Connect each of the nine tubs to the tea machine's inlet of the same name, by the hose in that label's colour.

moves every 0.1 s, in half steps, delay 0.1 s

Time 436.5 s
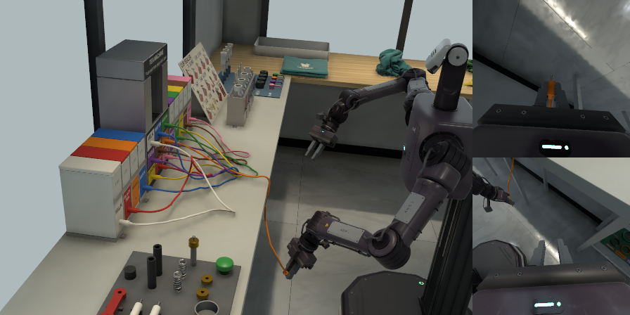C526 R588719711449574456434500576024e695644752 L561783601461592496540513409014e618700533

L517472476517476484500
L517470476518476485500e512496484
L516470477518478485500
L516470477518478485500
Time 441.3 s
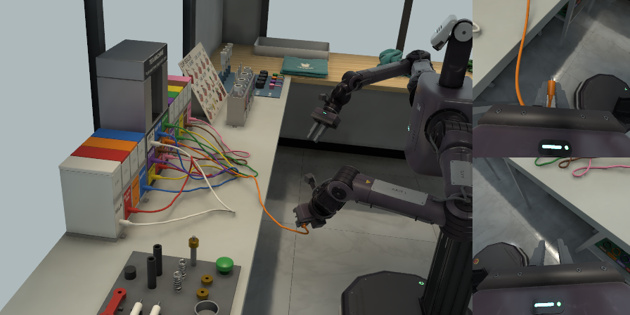C526 R587698711449574456434500576024e695625752 L562708573478578558593499537014e643651498

R503460499e497460501 L503460499e499462502
R503460499e497460501 L503458499e499460502
R500454500e497458501 L503456499e499458502
R501454498e497458501 L503454499e499458502
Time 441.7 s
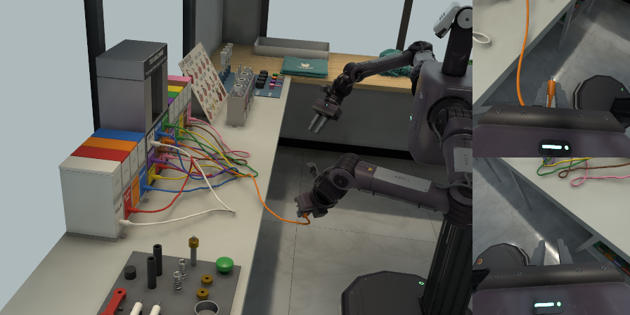C526 R588688711449574456434500576024e695616752 L562699573478578558593499537014e643642498

R503454499e497456501 L503454499e497458501
R503458499e497460501 L503458499e497462501
R503462499e497464501 L501460498e499466502
R500458500e497462501 L501458498e499462502
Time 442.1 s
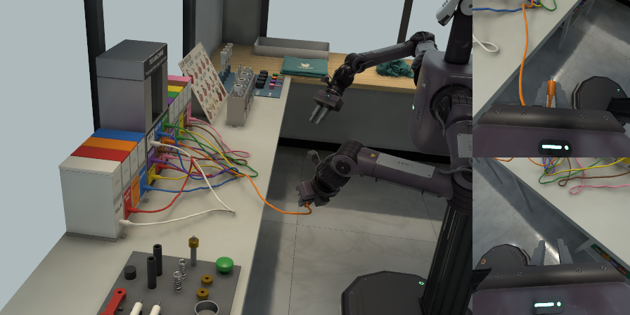C526 R588679711449574456434500576024e695607752 L562689573478578558593499537014e643632498

R500456500e497460501 L503456499e499460502
R503456499e497460501 L503456499e499460502
R503454499e497458501 L503454499e499458502
R503454499e497456501 L503454499e497458501
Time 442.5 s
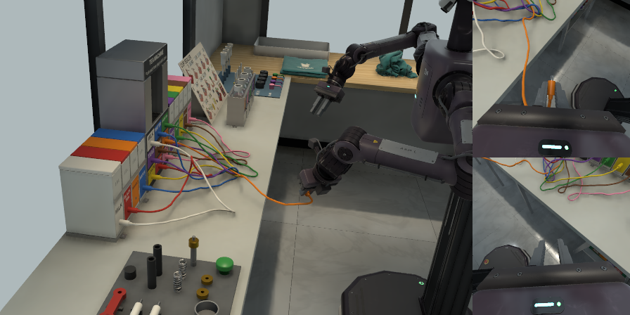C526 R587670711449574456434500576024e695598752 L561680573478578558593499537014e643623498

R503458499e497460501 L503458499e499462502
R503460499e496462502 L503460499e499462502
R500456500e494458501 L504456498e499458502
R503456499e494456501 L504454498e499458502
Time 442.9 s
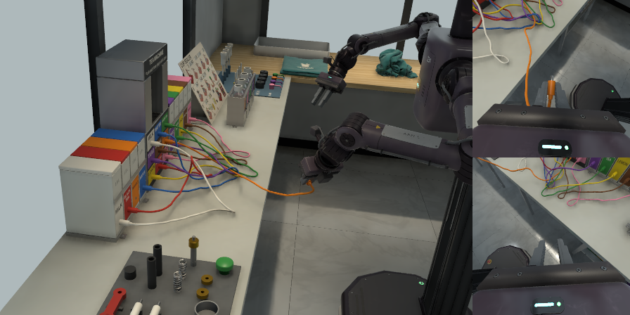C526 R588660711449574456434500576024e695588752 L562671573478578558593499537014e643614498

R503458499e497458501 L503456499e497460501
R503462499e497464501 L503462499e497466501
R503468499e494470501 L501470498e499472502
R500476500e493474503 L501478498e498476503
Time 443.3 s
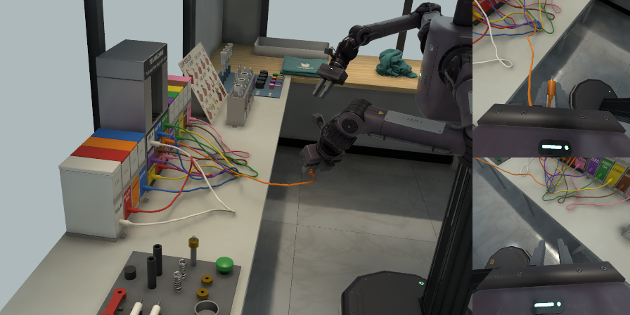C526 R588652711449574456434500576024e695579752 L562662573478578558593499537014e643604498

R501488498e494488501 L503486499
Re496498502
R503498499
hold
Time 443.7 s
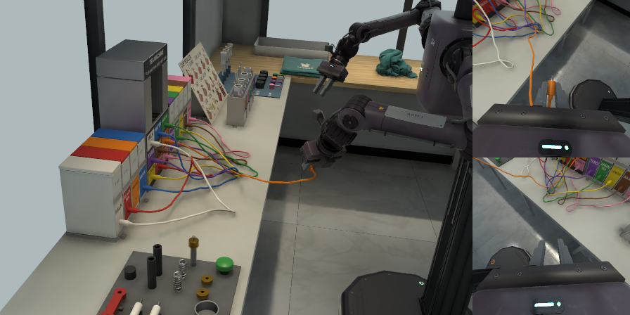C526 R587650711449574456434500576024e695575752 L561660573478578558593500537014e643601498

hold
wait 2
B501500500
B506501500
B514501500
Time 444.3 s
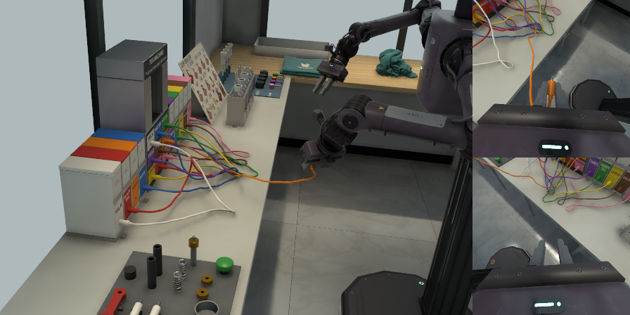C526 R587650711449574456434500576024e695575752 L561660573478578558593499537014e643600498

B523502500
B530502500
B536503500
B541504501
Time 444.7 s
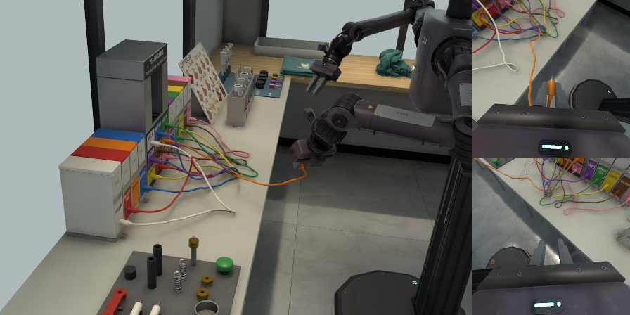C526 R579650711449574456434500576024e685575753 L553660574477578558593500537014e634601499

B546504501
B549504500
L501500498 B551504500
B553505500
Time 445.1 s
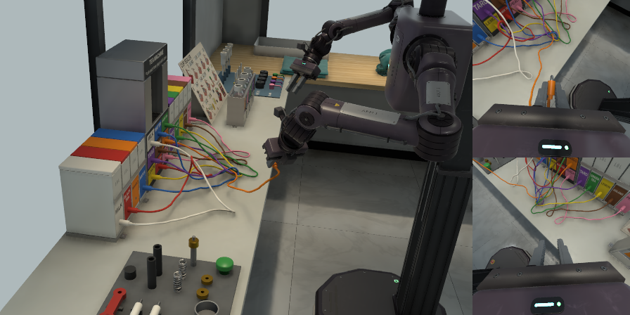C526 R559650713449574456434500575024e665575755 L533660575477578558593499537014e614601500

B554504501
B553504501
B551504501
B548504500
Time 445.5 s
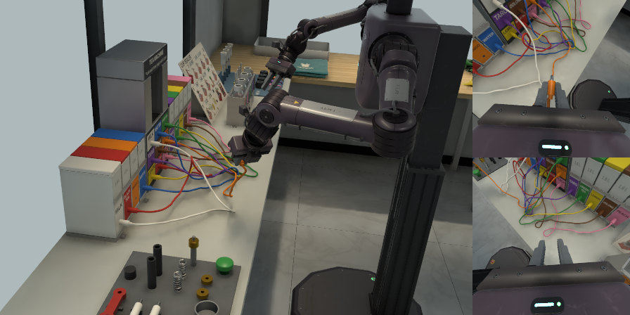C526 R534650714449574456434500575024e642575756 L509660576477578558593499537014e591601502

B544504500
B539504500
B533503500
B526502500
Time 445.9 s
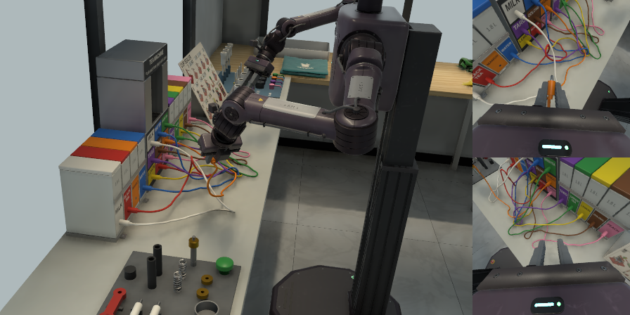C526 R515650716449574456434500575024e622575757 L489660578478578558593499537014e571600503

B519501500
B512501500
hold
hold
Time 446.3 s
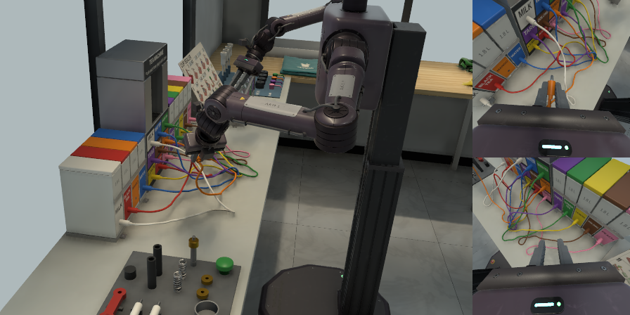C526 R506650716449574456434500575024e613575758 L480660578478578558593499537014e562600504

B500500500
L498504499500494500500
L488514500500488500500
L481526500500478500500
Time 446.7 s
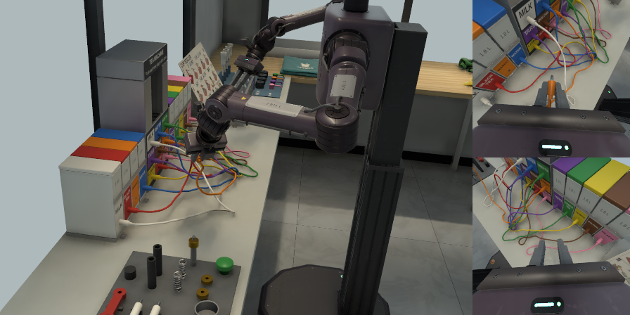C526 R506649716449574456434500575024e613575758 L480660578476578558592499539014e562601504

L478534498499470502500
L476538497497466501500
L476538497498464499500
L473538498500464500500
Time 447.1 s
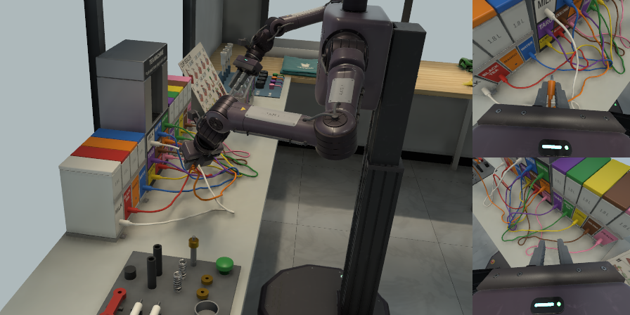C526 R506650716449574456434500575024e613575758 L475668578465579551583500556014e563606505

L473540498499464502500
L474538496497464501500
L476538497498464499500
L473538498500464500500
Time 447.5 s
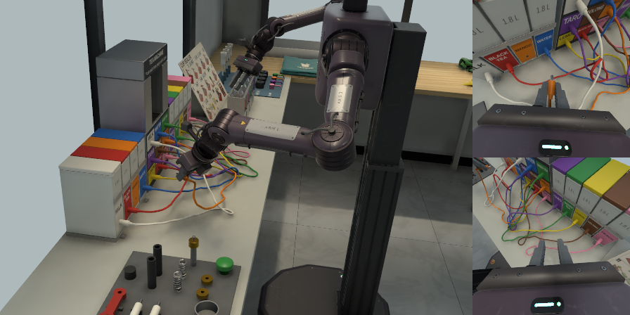C526 R506650716449574456434500575024e613575758 L469676577453579539564500577014e564615509

L472540497500466500500
L467540496499466502500
L462544497499464502500
L452548501500464500500
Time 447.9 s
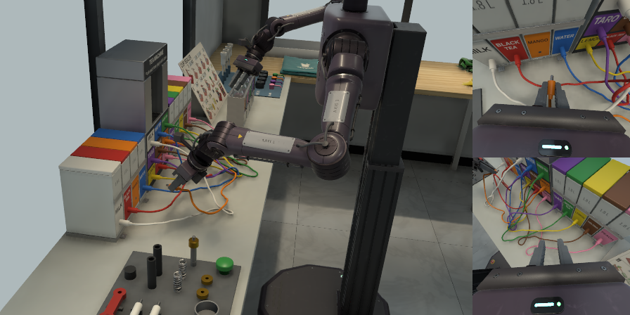C526 R506650716449574456434500575024e613575758 L462686577445580525541500591014e563624516

L446548504500468500500
L453538504500476500500
L468526502499484502500
L487512499499492502500
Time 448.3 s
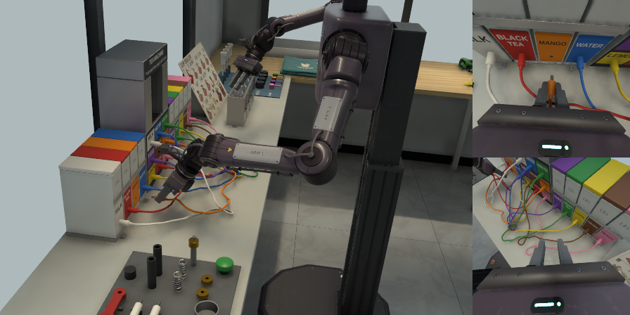C526 R505650716449574456434500575024e613575758 L451696578441580512519500598014e558634527

hold
hold
L501498498
L497498501
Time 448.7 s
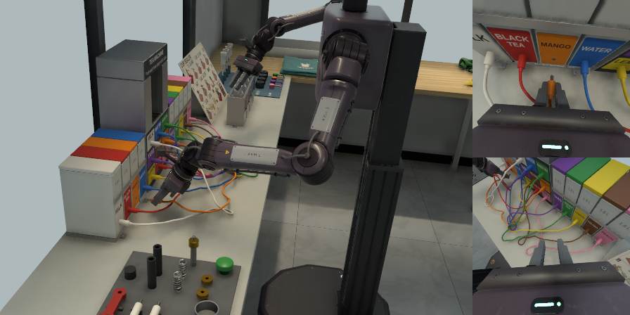C526 R506650716449574456434500575024e613575758 L449698578440580509515500599014e557635528

L481498505
L468496506
L468496506
L474498505502500501500
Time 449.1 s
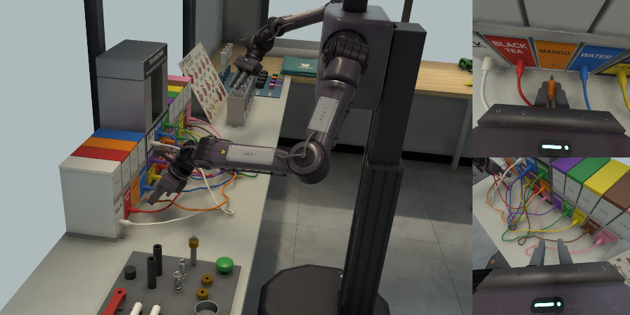C526 R506650716449574456434500575024e613575758 L445697579440580509515500599014e554636531

L477498502
L477496502
L477498502499500502500
L476498504500500504500
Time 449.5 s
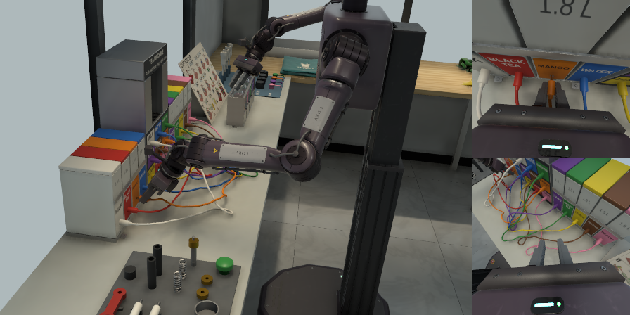C526 R506650716449574456434500575024e613575758 L439697580440580509515500599014e549636534

L467498503503500507500
L460498504502500508500
L463496503
hold
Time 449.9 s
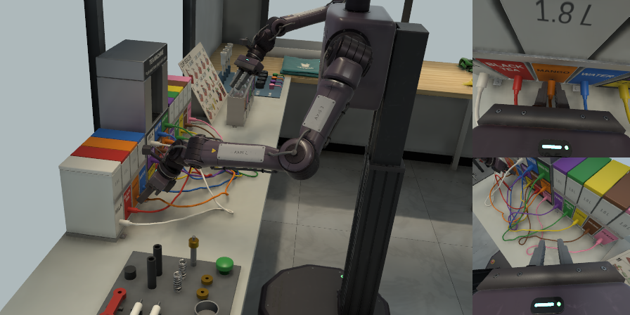C526 R507649716449574456434500575024e612575758 L437698580440579509516501599014e547636536

hold
hold
L470494503
L475494503
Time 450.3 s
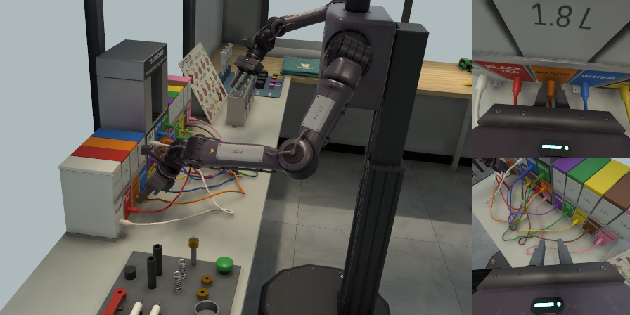C526 R506649716449574456434500575024e612575758 L437698580440579509516501599014e547636537

L488496500502498504500
L504498498503500499500
L508498498
hold
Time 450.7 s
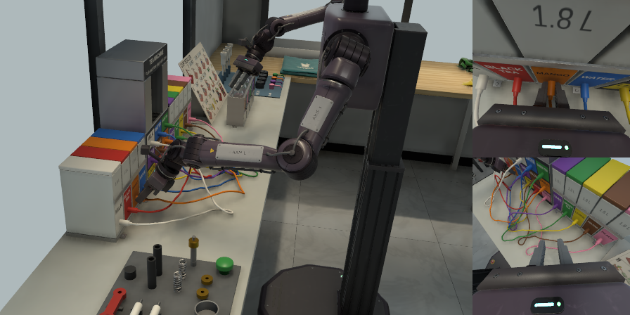C526 R505650716449574456434500575024e612575758 L436698580440579509515500599014e548636536

hold
L504498500500500500510
hold
hold
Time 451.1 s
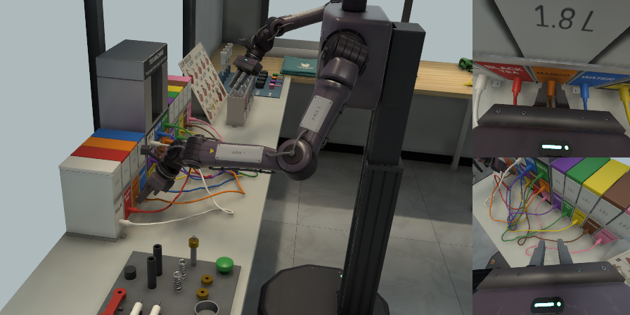C526 R505650716449574456434500575024e613575758 L436698580440579509515500599014e548636536

hold
L504498498
hold
hold
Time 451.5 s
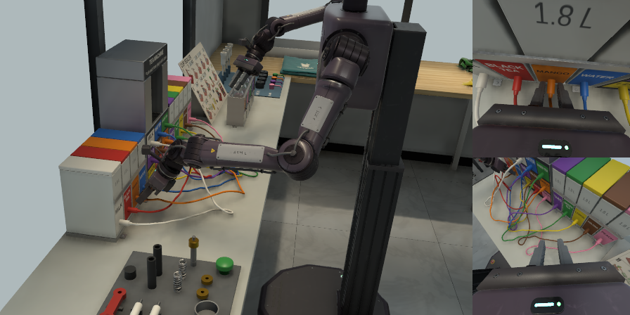C526 R506650716449574456434500575024e613575758 L437698580440579509515500599024e548636535

hold
hold
L511486497
L525470494
L545448492500504500500e524486465
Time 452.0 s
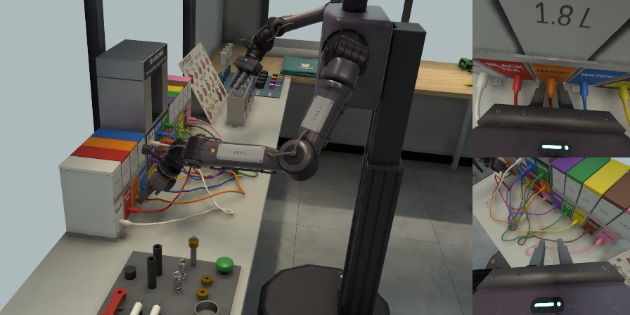C526 R506650716449574456434500575024e613575758 L438697580440579509515500599024e549636535

L559432492500510500500
L566424489500518500500
L568424488502526501500
L568426485501532503500
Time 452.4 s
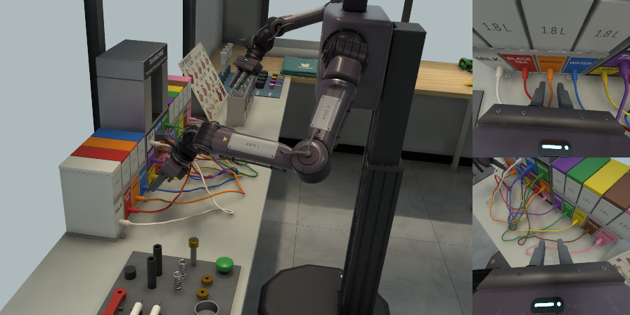C526 R506650716449574456434500575024e613575758 L450683578441579514523500597024e556632525

L564432483501534503500
L559438485502536504500
L556444485503536502500
L552450488503536502500
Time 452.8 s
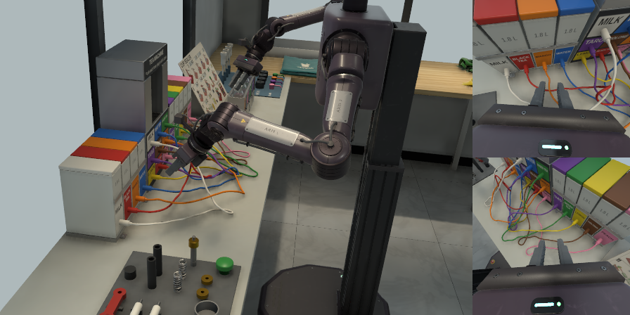C526 R506650716449574456434500575024e613575758 L463668575444577529546501589024e565621513

L548454490503538502500
L546458491503536502500
L545460492502536501500
L543462491502536501500
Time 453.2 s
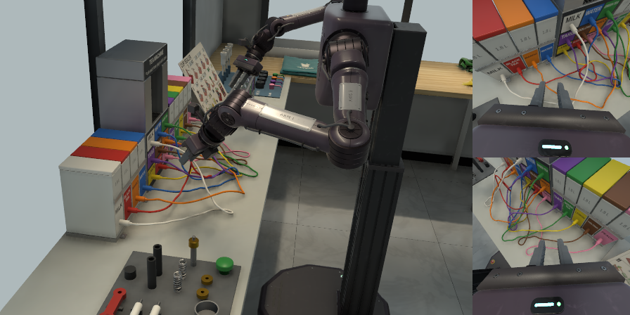C526 R506650716449574456434500575024e613575758 L474658573452576545568500573024e572610505

L539464491503532502500e512482491
L530472493502524501500
L521482496502516501500
L511490497502508501500
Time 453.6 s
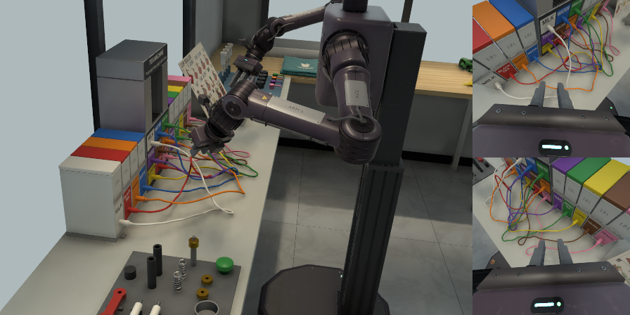C526 R506650716449574456434500575024e613575758 L482651571463575556583500555024e575606504

hold
hold
hold
hold
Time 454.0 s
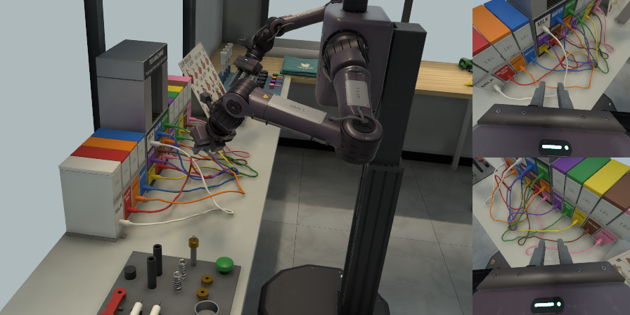C526 R506650716449574456434500575024e613575758 L483650571465574557585500552024e576606504

hold
hold
hold
hold
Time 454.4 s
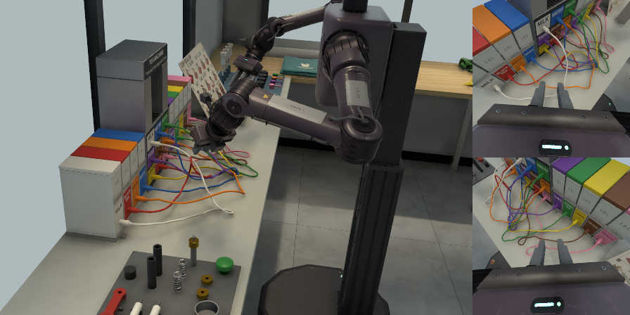C526 R506650716449574456434500575024e613575758 L483650571465574557585500552024e576606504

hold
hold
hold
hold
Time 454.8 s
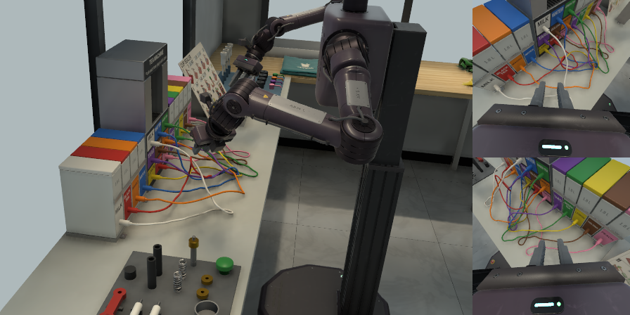C526 R506650716449574456434500575024e613575758 L483650571465574557585500552024e576606504

done
